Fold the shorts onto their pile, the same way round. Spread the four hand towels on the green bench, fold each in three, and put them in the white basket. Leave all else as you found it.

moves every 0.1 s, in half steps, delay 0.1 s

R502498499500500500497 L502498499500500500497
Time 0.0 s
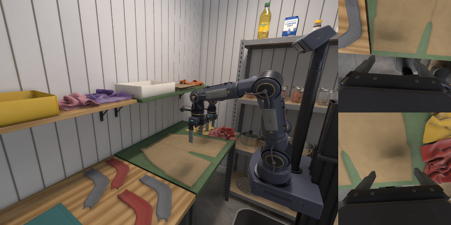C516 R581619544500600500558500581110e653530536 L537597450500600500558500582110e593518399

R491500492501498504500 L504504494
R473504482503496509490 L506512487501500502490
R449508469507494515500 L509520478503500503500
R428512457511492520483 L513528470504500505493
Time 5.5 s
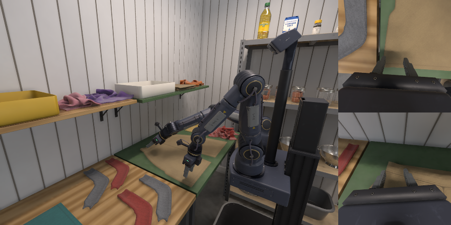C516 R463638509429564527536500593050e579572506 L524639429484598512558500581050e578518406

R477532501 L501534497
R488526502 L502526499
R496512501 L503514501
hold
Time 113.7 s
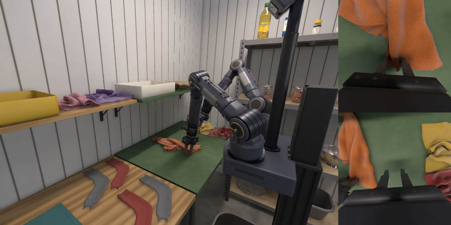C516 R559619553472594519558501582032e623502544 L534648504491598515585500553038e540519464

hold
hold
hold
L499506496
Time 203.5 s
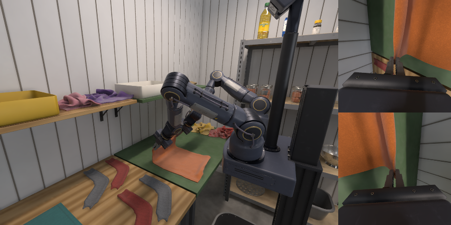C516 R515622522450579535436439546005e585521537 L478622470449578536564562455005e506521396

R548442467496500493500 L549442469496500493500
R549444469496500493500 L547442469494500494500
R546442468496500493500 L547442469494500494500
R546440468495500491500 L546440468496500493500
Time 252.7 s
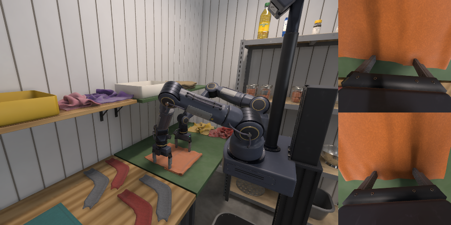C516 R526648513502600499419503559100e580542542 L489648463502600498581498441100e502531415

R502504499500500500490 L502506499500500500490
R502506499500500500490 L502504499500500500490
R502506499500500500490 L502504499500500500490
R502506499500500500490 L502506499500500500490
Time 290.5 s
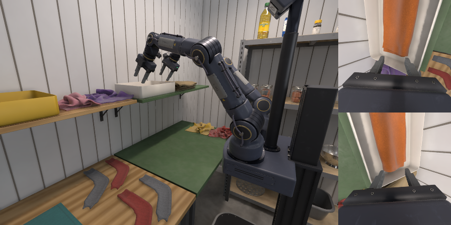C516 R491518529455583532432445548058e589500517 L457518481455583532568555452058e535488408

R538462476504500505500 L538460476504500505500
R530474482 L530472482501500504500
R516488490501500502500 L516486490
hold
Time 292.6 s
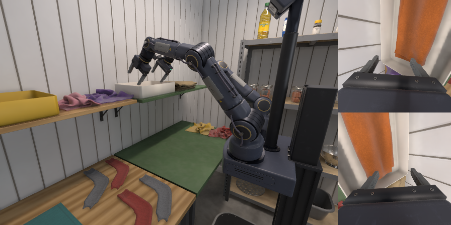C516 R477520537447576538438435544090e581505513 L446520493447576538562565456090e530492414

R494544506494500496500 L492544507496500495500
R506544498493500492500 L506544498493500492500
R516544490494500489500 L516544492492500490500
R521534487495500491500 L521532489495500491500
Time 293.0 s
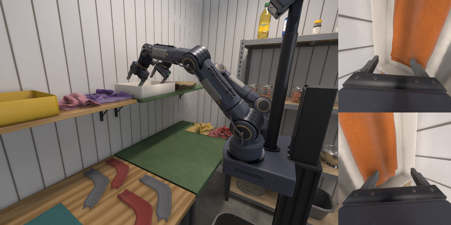C516 R476530537451580535435440546090e579509515 L445530494451580535565560454090e527495417

R520522489496500495500 L520520489496500493500
R515510493497500497500 L515510493
R508504497
L502504499
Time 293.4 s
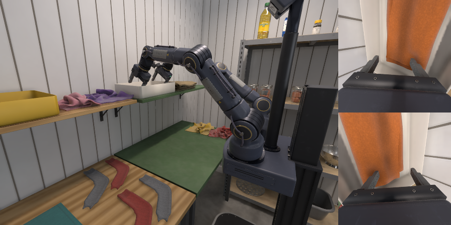C516 R478533536453582533433443547090e581508517 L447532492453582534567558453089e528494415

L502504499
R502498499500500500496 L502500499500500500497
R504480499501500502500 L504484499501500502500
R507458496503500503486e497500491 L507462496501500504487
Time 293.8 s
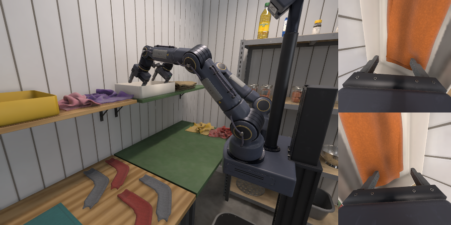C516 R478532536453582533433443548090e581508517 L447532492453582534567558453089e528494416

R523434488504500505500 L520438485502500506500
R540426476504500505481 L540426474504500505485
R566438465 L562438458
R585462459500500500495 L575460447500502500495
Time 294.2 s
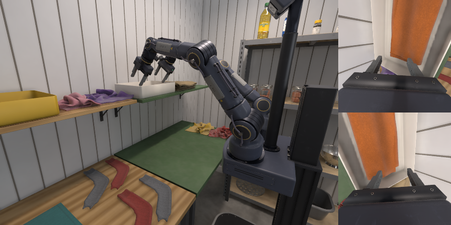C516 R485518531451580535435439546071e587501516 L454519487451580535565561454071e535488409

R594476460 L582476443
R596482459497500499496 L584480442497500499496
R596486459 L583484440
R599490462497500497494e582468512 L583488440497500497494
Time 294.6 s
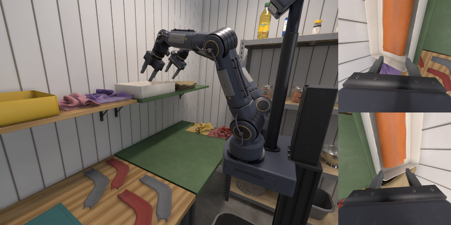C516 R502515524451580535435440546062e602492520 L468515476451580535565560453062e544483398

R601496468496500493500 L584496442496500493500
R594504479495500491500 L576504449495500491500
R563506487 L549506469
L519502487
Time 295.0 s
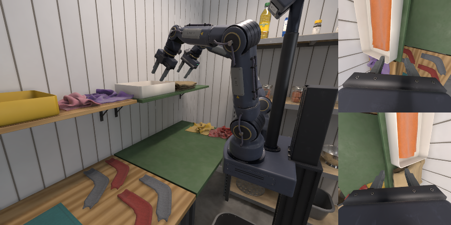C516 R522514518454582533433443548056e620486521 L484515465454583533567556452056e557480385

hold
hold
R504498499
hold
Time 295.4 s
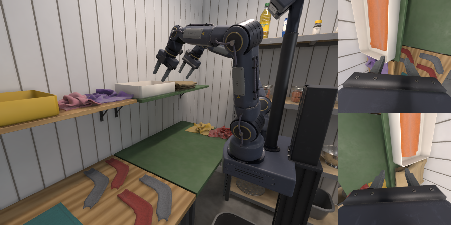C516 R522515518455583533432444548056e622485521 L485515465455583532568556452056e558480384

hold
R504498501 L504498499
hold
R504498499
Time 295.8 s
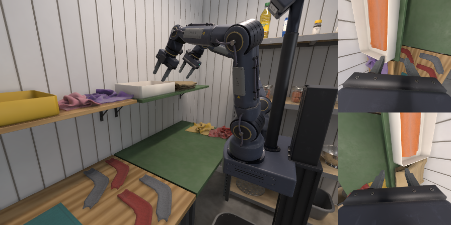C516 R523515518454583533432444548056e622485521 L485515464455583532567556452056e558480384

hold
hold
R540516501496500495496 L528514482497500497496
R578534505493500492492 L553532463493500492492
R596544510492500490500 L564544457492500490500
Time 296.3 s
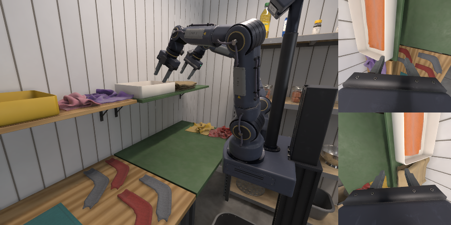C516 R528517518457584531431446549056e625485521 L488518462456584531568554451056e559480383

R590550512492500490488 L559552461494500489488
R584560518492500490500 L549562464494500489500
R584564522492500490496 L544564468493500492496
R580564524492500490500 L537562473493500492500
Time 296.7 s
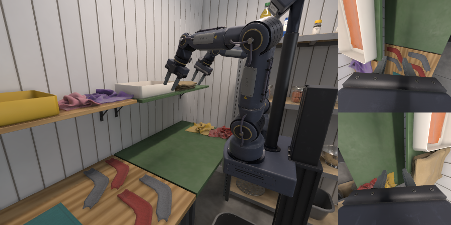C516 R548530522463589526427454552040e648481515 L500531454463589527572546448041e568480375

R577566527492500490500 L534562476492500490500
R571568529492500488500 L527562480492500490500
R570574531492500488496 L522562484492500490500
R565576531492500488500 L519562487492500490500
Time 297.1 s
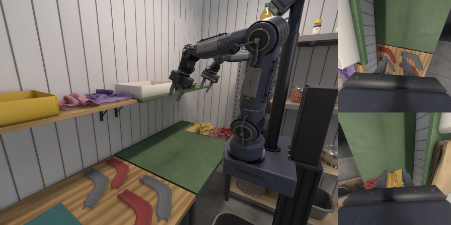C516 R561543527469593522425462554036e656480507 L506542450468592523575539446041e570480373

R561578530491500486500 L518560490494500489500
R557580531491500486500 L516560492494500489500
R555580532492500488496 L515560493493500492500
R553582531492500490500 L515560493493500492500
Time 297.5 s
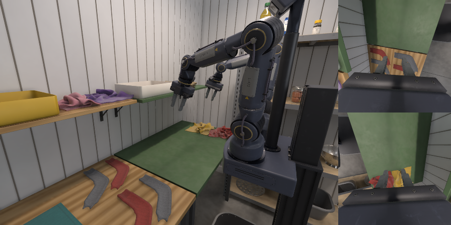C516 R575562535479597515421474556032e658479504 L509557448476595517578530444041e567480376

R549584532492500490500 L513558494495500491500
R546586535492500490500 L511558496495500491500
R543584534494500489500 L509558497494500494500
R535570528495500491500 L506548498496500495500
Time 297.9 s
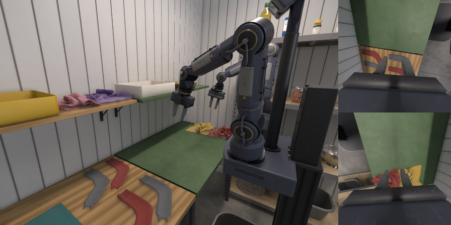C516 R583578541485598510420482557032e655480509 L511568447481597514579524443041e563480379

R523550520496500493497 L504534499497500497500
R511524509 L504516499
hold
R504498499
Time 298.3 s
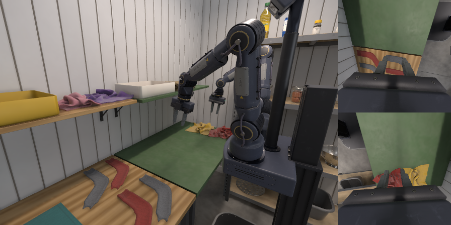C516 R587587545489599507419487557029e652482516 L512574447483598512579521443041e559480382

L501498497
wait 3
R499498498
R497500499 L499500498
R497500499 L497500499
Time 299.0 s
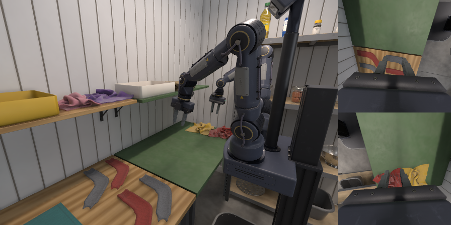C516 R587587545489599507419486557029e652482516 L512574447483598512579521443041e559480382

hold
hold
hold
R509512508500500500503
R518528517499500498508
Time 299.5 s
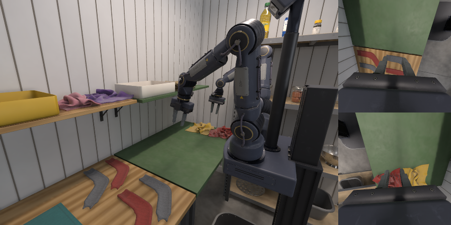C516 R587587545489599508419486557029e651482517 L511574447483598512579521443041e559480382

R529546528
R535558535499500498513
R538564538499500496500e493524549
R540564537499500496506
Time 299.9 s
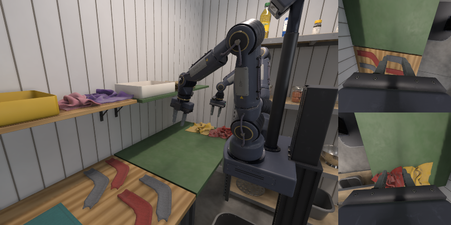C516 R592596551490599507419488557042e649484522 L511574447483598512579521443041e559480382

R541564539
R538562538499500498506
R539564540499500496500
R538564538499500496509
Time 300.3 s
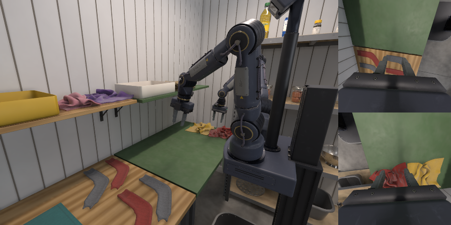C516 R600611560492600505419491558054e648493535 L511574447483598512579521443041e559480382

R538568538499500496500
R537568534496500495507
R530570528496500495500
R527576523498502494500
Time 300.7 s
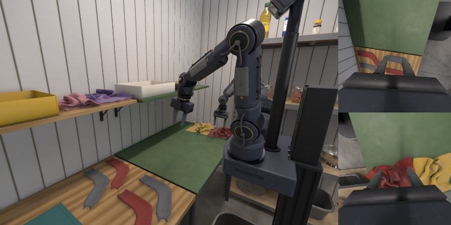C516 R607624567495600503418494557070e646500543 L511574447483598512579521443041e559480382

R520580516498500494500 L501500497
R513576508498500494500
R508566504
R502544499499500498500
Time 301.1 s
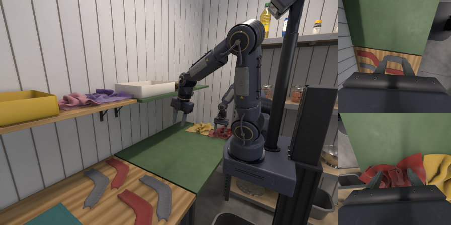C516 R612641571499600500418499558070e642512554 L511575447483598512579521443041e559480382

R502524499
hold
hold
hold
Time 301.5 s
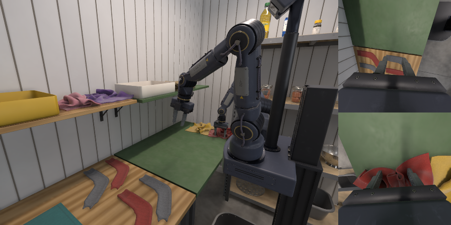C516 R612647571500600500418500558070e639517557 L511575447483598512579521443041e559480382

R501500497
R501502497
R499506498
R499506498
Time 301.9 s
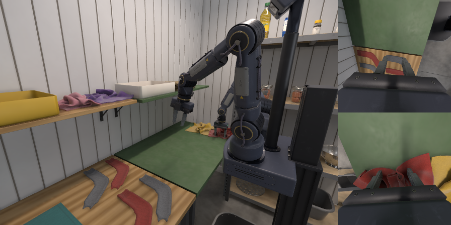C516 R612648571500600500418500558070e639517557 L511575447483598512579521443041e559480382

R499506498
hold
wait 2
R498502494
R495502485
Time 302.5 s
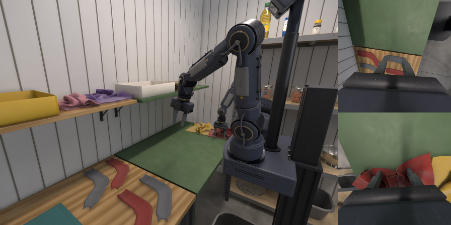C516 R612649571500600500419500558070e638518557 L511575447483598512579521443041e559480382

R488502470
R481502458
R473502446
R465502434
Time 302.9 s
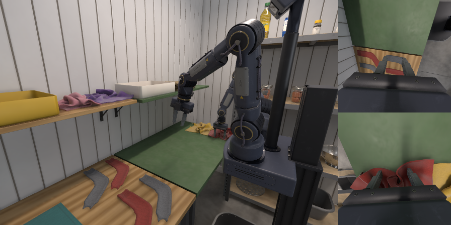C516 R609648565500600500418500558070e634516556 L511575447483598512579521443041e559480382

R457502424
R451502417
R448502414
R446502415
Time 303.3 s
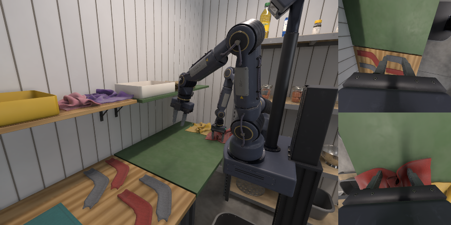C516 R598648549500600501419500558070e611512548 L511575447483598512579521443041e559480382

R443502414
R445502417
R443502418
R441502419
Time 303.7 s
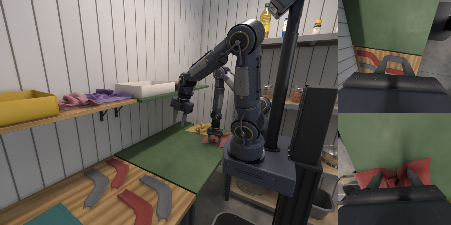C516 R587648532500600500419500558070e589512532 L511575447483598512579521443041e559480382

R437502420
R436502424
R433502428
R431502428
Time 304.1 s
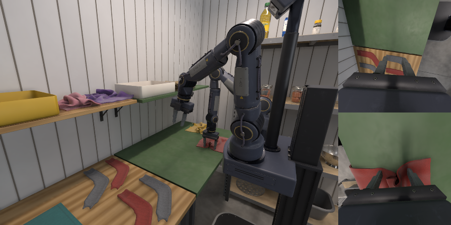C516 R575648519501600501419500558070e580512521 L511575447483598512579521443041e559480382

R428502429
R427502428
R433502434
R445502445
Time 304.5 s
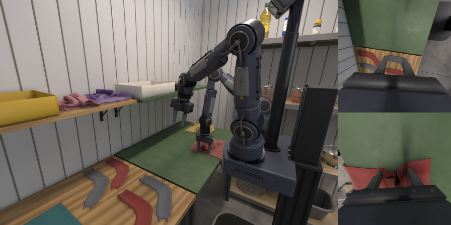C516 R559648503501600501418500558070e573513510 L511575447483598512579521443041e559480382

R463502458
R475502468
R485502480
hold
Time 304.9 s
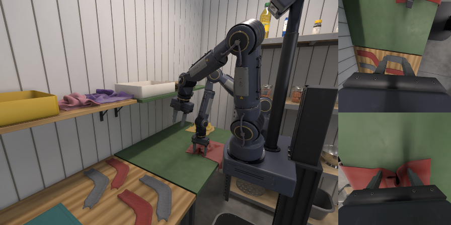C516 R553648497501600501419500558070e572514508 L511575447483598512579521443041e559480382

hold
hold
hold
hold
